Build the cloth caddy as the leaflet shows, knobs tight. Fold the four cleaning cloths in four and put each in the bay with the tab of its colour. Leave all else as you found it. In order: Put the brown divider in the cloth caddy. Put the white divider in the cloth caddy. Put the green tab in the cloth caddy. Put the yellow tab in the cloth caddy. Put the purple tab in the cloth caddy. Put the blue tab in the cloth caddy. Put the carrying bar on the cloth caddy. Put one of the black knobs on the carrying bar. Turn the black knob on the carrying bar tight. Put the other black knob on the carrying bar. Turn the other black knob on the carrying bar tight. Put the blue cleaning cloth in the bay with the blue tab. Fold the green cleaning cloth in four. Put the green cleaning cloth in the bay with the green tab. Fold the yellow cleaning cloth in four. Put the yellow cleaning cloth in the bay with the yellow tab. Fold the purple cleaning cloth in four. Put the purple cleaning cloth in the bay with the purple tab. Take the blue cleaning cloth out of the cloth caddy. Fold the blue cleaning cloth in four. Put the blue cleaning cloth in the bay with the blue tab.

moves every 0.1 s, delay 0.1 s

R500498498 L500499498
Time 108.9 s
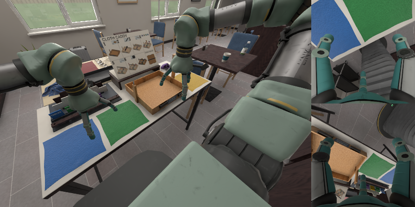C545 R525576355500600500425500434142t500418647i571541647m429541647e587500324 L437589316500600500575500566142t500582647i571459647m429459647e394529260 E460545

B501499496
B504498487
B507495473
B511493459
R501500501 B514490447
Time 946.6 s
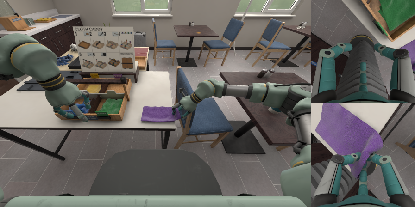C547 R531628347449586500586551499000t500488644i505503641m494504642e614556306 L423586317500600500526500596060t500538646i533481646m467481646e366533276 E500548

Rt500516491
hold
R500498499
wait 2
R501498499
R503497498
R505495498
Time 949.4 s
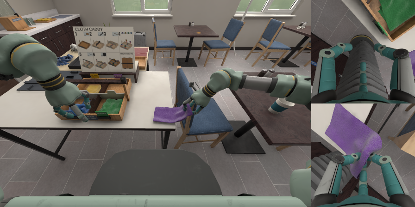C547 R546616346458591501591542497000t500489644i505503641m494504642e622547299 L423586317500600500526500596060t500538646i533481646m467481646e366533276 E500548

R506495498
hold
hold
R501498499
hold
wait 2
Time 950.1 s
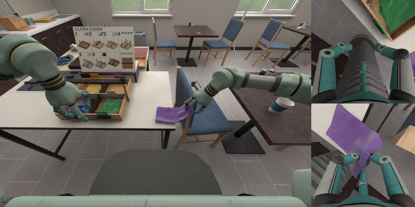C547 R548615345459591501591541496000t500489644i505503641m494504642e623545298 L423586317500600500526500596060t500538646i533481646m467481646e366533276 E500548

R498497499500500499500
R496496499500500498500
R493495499500500496500
R490494498500501494500
R488493498500501493500e485486514
R486492498500501492500
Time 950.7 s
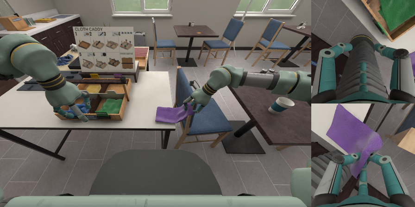C547 R545614345464593501593536496000t500489644i505503641m494504642e620543301 L423586317500600500526500596060t500538646i533481646m467481646e366533276 E500548

R485491498500501491500
R484492499500501490500
R483493499499501489500
R482494499499501488500
R482495499499501488500m517490488
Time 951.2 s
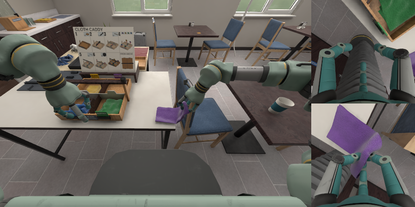C547 R540612345474597501597526495000t500489644i505503641m494504642e613538306 L423586317500600500526500596060t500538646i533481646m467481646e366533276 E500548

R482495499499501487500
R482497499499501487500
R482497500499501487500i484490489
R483499500500501487500
R483500500500501487500
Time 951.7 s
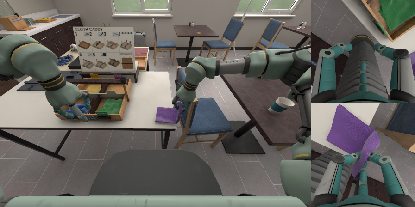C547 R534611345491600500599509493000t500488644i505503642m494504642e601532314 L423586317500600500526500596060t500538646i533481646m467481646e366533276 E500548

R484502500500501487500
R484503500499501488500t500517491m517490487
R484504500499501488500
R484505500499500489500i484490488
R484506500499500488500t500517490m518489487
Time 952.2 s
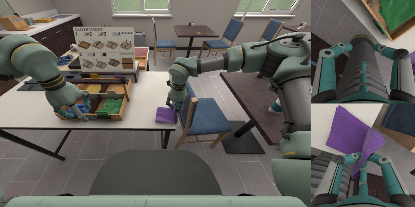C547 R527613346509600499599491492000t500489645i505503642m494504642e583528321 L423586317500600500526500596060t500538646i533481646m467481646e366533276 E500548

R484506500499500488500i483490487
R484507500499501488500
R485508500499501489500
R486509499499501489500
R487509500500501490500
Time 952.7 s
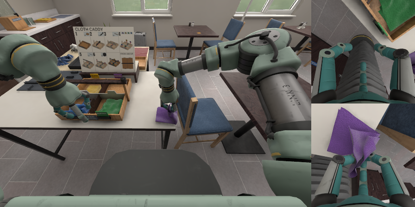C547 R522616346524597497597476491000t500489645i505503642m495504643e568528324 L423586317500600500526500596060t500538646i533481646m467481646e366533276 E500548

R487510500500501490500
R487510500500501490500
R488511500499501490500
R488510500499500490500
R489510500499500491500
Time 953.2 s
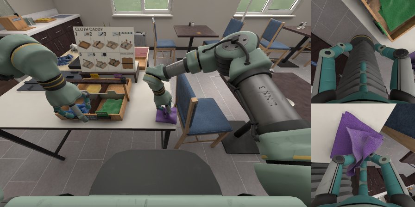C547 R517620346536593496593463491000t500489645i505503642m495504643e553531326 L423586317500600500526500596060t500538646i533481646m467481646e366533276 E500548

R490509500499500492500
R491507499500500493500
R494505499500500495500
R496503499
hold
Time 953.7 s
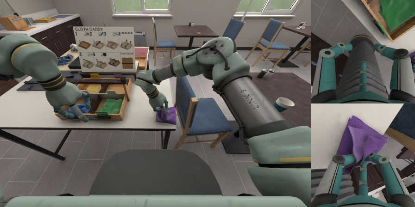C547 R514623347545589495589455491000t500489645i505503642m495504643e544533326 L424586317500600500526500596060t500538646i533481646m467481646e367533276 E500548

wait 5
R502499499
hold
hold
Rt500516491i485491489m516490488
R501498499500501501500t500508496i494496497m507495496
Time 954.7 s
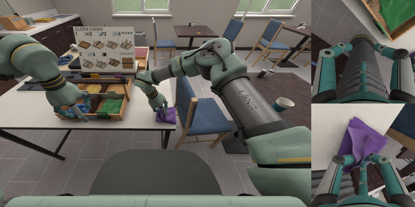C547 R514623347545589495589455491000t500489645i505503642m494504643e544534326 L424586317500600500526500596060t500538646i533481646m467481646e367533276 E500548

R500498499500501502500t500499501i505502503m496501502
R500498499500500504500t500495502i510505505m491505504
R500499499501500505500t500494501i510506504m490506504
R499499499501500506500t500494501i508505502m492505502
R499499499501500507500
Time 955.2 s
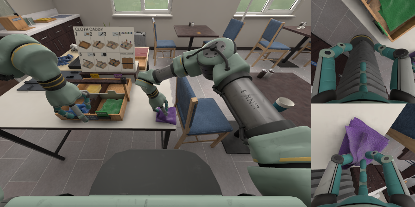C547 R514623347541591496591459490019t500482647i515509647m485509647e546534326 L424586317500600500526500596060t500538646i533481646m467481646e367533276 E500548

R498499499501500508500t500497500i504502500m497502500
R498500499501500509500
R498500499501500510500t500496500i503502500m497502500
R498500499501500511500m497501500
R498499500501500511500t500496500i503502500m497502500
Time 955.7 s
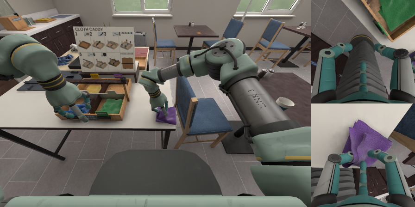C547 R512624347530595497595470490028t500478647i519511647m481511647e553534327 L424586317500600500526500596060t500538646i533481646m467481646e367533276 E500548

R498499500501500511500t500497500i503501500m497502500
R497499500501500511500t500496500i503502500m497502500
R497499500502500511500t500496500i504502500m496502500
R495499500502500511500
R494499501502500510500t500496500i504502500m496502500
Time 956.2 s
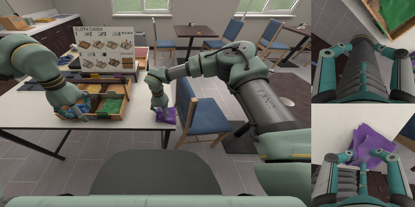C547 R510624347516599498598483490039t500472647i524514647m476514647e561536327 L423586317500600500526500596060t500538646i533481646m467481646e366533276 E500548

R493499501501500510500i503502500
R493499502501500510500t500495500i505503500m495503500
R493499502501500511500i503502500
R493500501501500511500t500495500i505503500m495503500
R492500501501500511500i503502500
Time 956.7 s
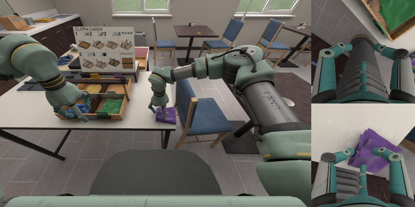C547 R507624348503600500599497490052t500466647i529517647m471517647e567539326 L423586317500600500526500596060t500538646i533481646m467481646e366533276 E500548

R492500501501500511500t500495500i505503500m496502500
R492499502501500511500i503502500
R491498501501500510500t500496500i504502500m496502500
R491498501501500510500t500497500
R490498500501500509500t500497500i503501500m497502500
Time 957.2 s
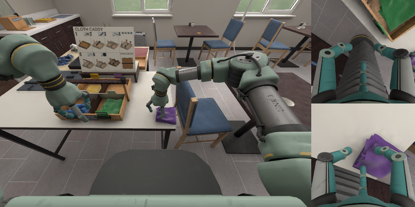C547 R503624349490599501599510490064t500460647i535520647m466520647e572543326 L423586317500600500526500596060t500538646i533481646m467481646e366533276 E500548

R492498501501500508500t500497500i502501500
R493498500501500507500t500498500i502501500m498501500
R494498500501500506500
R495498500
R496499500501500503500
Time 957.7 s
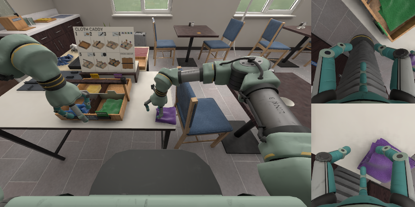C547 R499624350481598502598519490069t500457647i537521647m463521647e574545326 L423586317500600500526500596060t500538646i533481646m467481646e366533276 E500548

hold
R499499499
hold
hold
R500493499500500502500
R500488499500500503500t500501500
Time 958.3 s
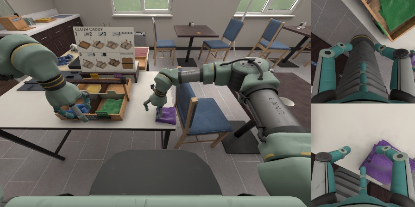C547 R498624350480598502597521490069t500457647i537521647m463521647e574546326 L423586317500600500526500596060t500538646i533481646m467481646e366533276 E500548

R501481498500500505500
R504478498501500506500i498499500m501499500
R511478497501500508500i499500500m501500500
R520480496501500509500t500501500
R530484495501500510500m501500500
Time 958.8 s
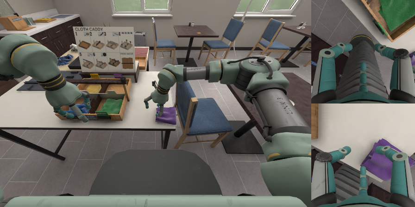C547 R500617350472596503595529490067t500458647i536521647m464521647e582544324 L423586317500600500526500596060t500538646i533481646m467481646e366533276 E500548

R537487494501500510500i499499500m501499500
R541489493501500510500
R542490493501500510500t500501500
R540492493501500509500
R536492494501500509500
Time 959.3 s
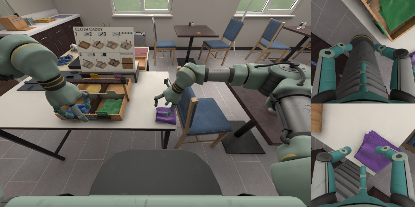C547 R514613348459591504591541490065t500459647i535520647m465520647e601546316 L423586317500600500526500596060t500538646i533481646m467481646e366533276 E500548

R530494495501500507500
R524495496501500505500
R516496497
hold
hold
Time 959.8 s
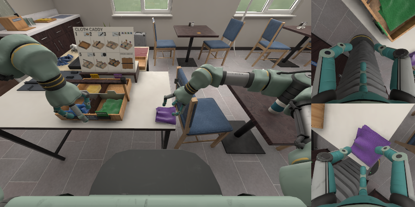C547 R522611347453588505588547491065t500460647i535520647m465520647e610548309 L423586317500600500526500596060t500538646i533481646m467481646e366533276 E500548

hold
hold
R504502498500500502500t500501500i499499500m501499500
R509507497500500504500i499500500m501500500
R515513496500500507500t500506499i493496499m507496499
R521519496501500509500t500503500i497499500m503498500
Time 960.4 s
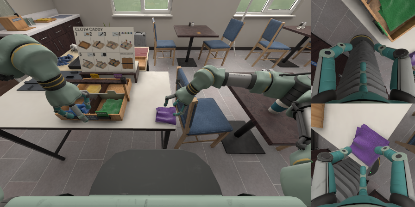C547 R524613346451587505586549491061t500462647i533519647m466519647e613550307 L423586317500600500526500596060t500538646i533481646m467481646e366533276 E500548

R526524495501500511500t500505499i494497499m506497499
R528527495502500513500t500507499i492495498m508496498
R525529495502500511500t500500501i501500500m499500500
R519529496501501509500t500497501
R511527497m496502501
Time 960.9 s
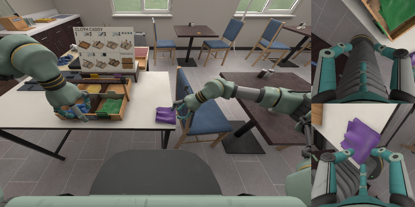C547 R532621345440580506579560492049t500467646i528516646m472516646e621559299 L423586317500600500526500596060t500538646i533481646m467481646e366533276 E500548

R504526498
R501523499
R499519499
R499515499
R499511499
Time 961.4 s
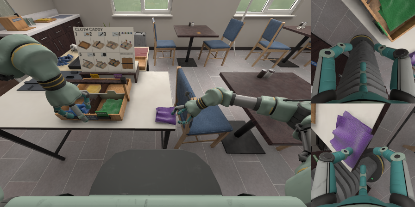C547 R534631345437578506577563491056t500464647i531518646m469517646e622566297 L423586317500600500526500596060t500538646i533481646m467481646e366533276 E500548

R500508499
R500506499
hold
hold
hold
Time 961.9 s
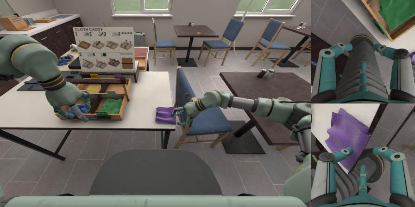C547 R533634345437578506577563491056t500464647i531518646m469517646e621567297 L423586317500600500526500596060t500538646i533481646m467481646e366533276 E500548

hold
hold
hold
hold
R499498499t500501499
Re498496504
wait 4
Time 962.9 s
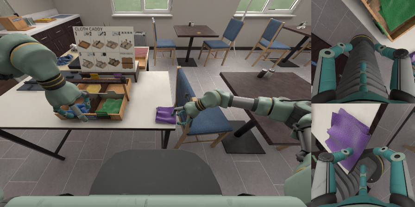C547 R533633345437578506577563491055t500465646i531518646m469517646e621566297 L423586317500600500526500596060t500538646i533481646m467481646e366533276 E500548

hold
R500498499i498499500m502499500
R499497499t500507499i490495498m509495498
R499496499t500504500i496498500m504498500
R499496499t500503501i497498501m503498501
R499496499t500502501i498499501m502499501
R499496499t500504501i497498501m503498501
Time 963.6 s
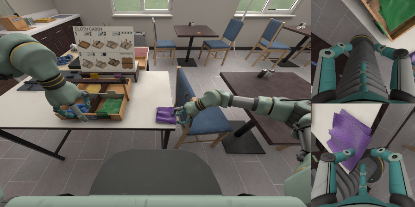C547 R533633345437578506577563491045t500469646i526515646m474515646e621565298 L423585317500600500526500596060t500538646i533481646m467481646e366533276 E500548

R499495499t500505500i496497500m504498500
Rt500505500i495497500m504498500
R499496499t500505500i495497500m505497500
R499496499t500505500i495498500
R499496499t500505500i495497500m505497500
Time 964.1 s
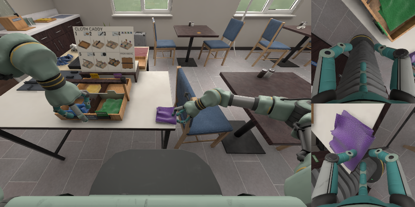C547 R532632345437578506577563491031t500476647i520511647m480511647e621565298 L423586317500600500526500596060t500538646i533481646m467481646e366533276 E500548

R499495499t500505500i495497500m505497500
R499494499t500505500i495497500m505497500
R499492499t500506500i495497500m505497500
R500491499t500506500i495497500m505497500
R500491499t500506500i495497500m505497500
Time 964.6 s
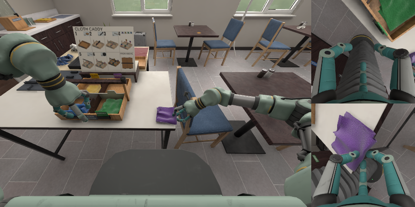C547 R532630345437578506577563491015t500483647i513508647m487508647e621564298 L423586317500600500526500596060t500538646i533481646m467481646e366533276 E500548

R499490499t500506499i494497499m505497499
R499489499t500506499i494497499m506497499
R499491499t500506499i494496499m506496499
Rt500504499i494496499
Ri495497498m503497498
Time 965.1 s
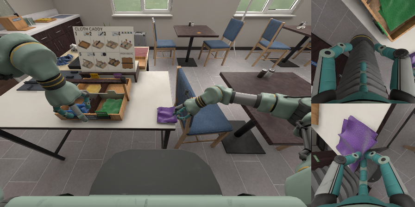C547 R532627345437578507577563491007t500488648i510506648m491507648e621563298 L423585317500600500526500596060t500538646i533481646m467481646e366533276 E500548

Rt500512494i484491490m514491491
Rt500520489i475486482m524485483
Rt500525485i469483475m529482477
hold
hold
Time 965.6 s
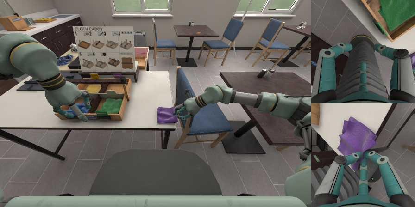C547 R532626345437578507577563491003t500489647i510505649m496505646e621562298 L423585317500600500526500596060t500538646i533481646m467481646e366533276 E500548

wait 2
R499496499
R498493499500500499500
R497489499500500497500
R496485499500500495500i469483475
R495482500500500494500
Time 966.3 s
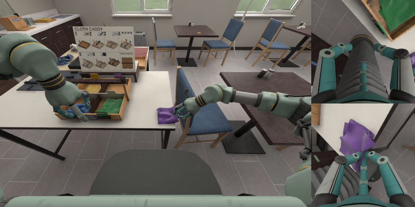C547 R531625345438579506578562491003t500489647i509505649m496505646e621561299 L423585317500600500526500596060t500538646i533481646m467481646e366533276 E500548

R493479500500499493500m524484480
R491477500500499492500
R489475499499499491500
R487474500499498490500
R485473500499498490500
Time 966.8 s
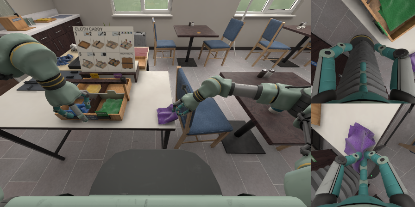C547 R528617345446584506584554491003t500489647i509505649m496505646e617553304 L423586317500600500526500596060t500538646i533481646m467481646e366533276 E500548

R484472500499498490500
R483471500499498489500
R482471500499498489500
R480470500499498489500
R479470500499498489500
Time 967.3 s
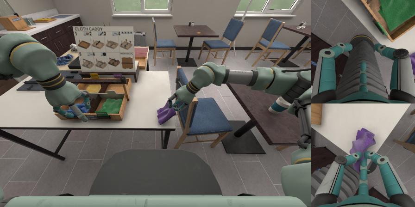C547 R523608346458591503591542493003t500489647i509505649m496505646e607542311 L423586317500600500526500596060t500538646i533481646m467481646e366533276 E500548

R478470500499498489500
R479472500500498489500
R480474500500498490500
R484478500500498491500
R487482499
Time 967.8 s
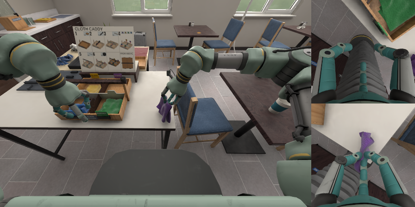C547 R515598346471596501596529495003t500489647i509505649m496505646e595531317 L423586317500600500526500596060t500538646i533481646m467481646e366533276 E500548

R492488499500499496500
hold
hold
hold
hold
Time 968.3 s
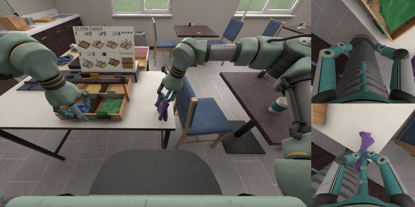C547 R512594346476597501597524497003t500489647i509505649m496505646e591528318 L423586317500600500526500596060t500538646i533481646m467481646e366533276 E500548

hold
hold
hold
hold
hold
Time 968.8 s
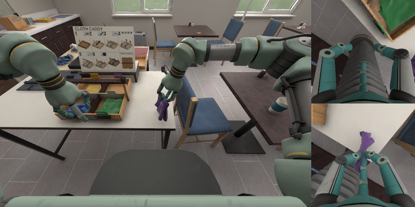C547 R512594346476597501597524496003t500489647i509505649m496505646e591528318 L423586317500600500526500596060t500538646i533481646m467481646e366533276 E500548

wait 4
R501493501
R501487503
R501479506500500499500
R501472509500499499500
R501466511500499498500
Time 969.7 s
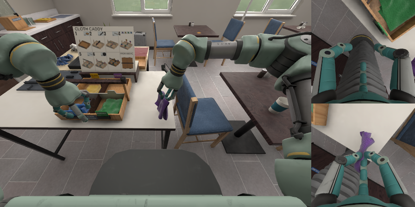C547 R512592347476597501597524496003t500489647i509505649m496505646e591527318 L423586317500600500526500596060t500538646i533481646m467481646e366533276 E500548

R500461513
R500459514500499498500
R501458516500499498500
R501459519
R501461522500499499500
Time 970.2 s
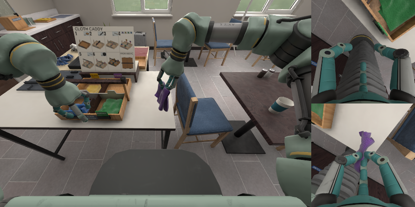C547 R512578352478598501598522497003t500489647i509505649m496505646e586519317 L423586317500600500526500596060t500538646i533481646m467481646e366533276 E500548

R501463526
R501465528500499500500
R502465529
R501466529500499500500
R501468527
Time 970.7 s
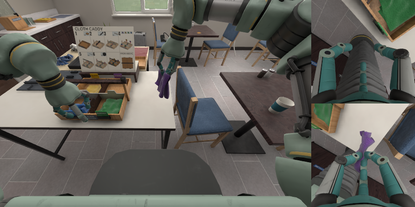C547 R512563364479598500598521499003t500489647i509505649m496505646e576511317 L423586317500600500526500596060t500538646i533481646m467481646e366533276 E500548

R501471524501499500500
R501476520
R502480516
R502487510
hold
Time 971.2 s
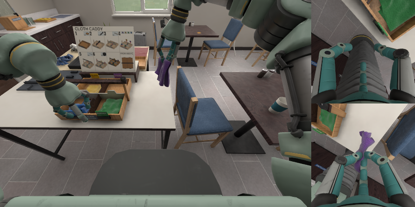C547 R512554372479598500598521500003t500489647i509505649m496505646e567508317 L423586317500600500526500596060t500538646i533481646m467481646e366533276 E500548

hold
hold
hold
hold
hold
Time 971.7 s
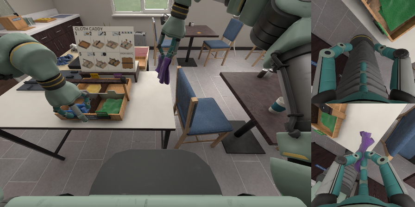C547 R512553374479598500598521500003t500489647i509505649m496505646e566508317 L423586317500600500526500596060t500538646i533481646m467481646e366533276 E500548

hold
R502499498
hold
hold
hold
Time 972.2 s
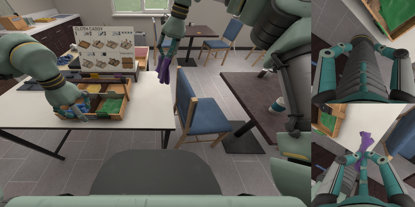C547 R513553374479598500598521500003t500489647i509505649m496505646e566508317 L423586317500600500526500596060t500538646i533481646m467481646e366533276 E500548

hold
B503506500
B508516500
B515529500
B521540500
B526550500
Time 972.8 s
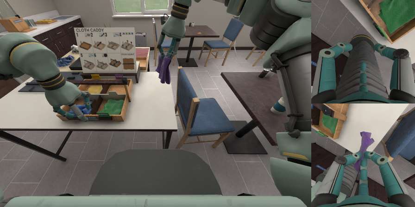C549 R506557374478598501598522499003t500489647i509505649m496505646e554513319 L416589318499600500527500596060t500538646i533481646m467481646e355537279 E500548

R495500500 B529556499
B531560499
R502497496500500500500 B531560499
B530558500
R503498497 B528554500
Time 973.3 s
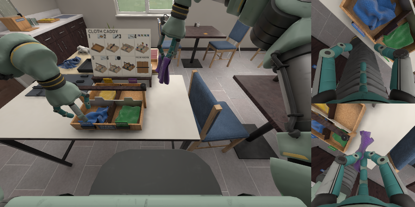C548 R513553373479598500598521499003t500489647i509505649m496505646e564508317 L423586317500600500527500596060t500538646i533481646m467481646e363533278 E500548

B525548500
B520539500
B515527500
B508515500
hold
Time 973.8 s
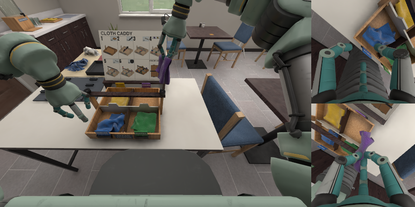C549 R514554370480598500598520499003t500489647i509505649m496505646e569509313 L425587314501600500527500596060t500538646i533481646m467481646e368534274 E500548

hold
hold
hold
hold
hold
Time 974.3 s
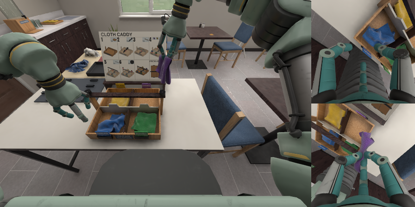C547 R514558372479598500598521500003t500489647i509505649m496505646e567514316 L425591315500600500526500597060t500538646i533481646m467481646e367539275 E500548

hold
hold
hold
hold
hold
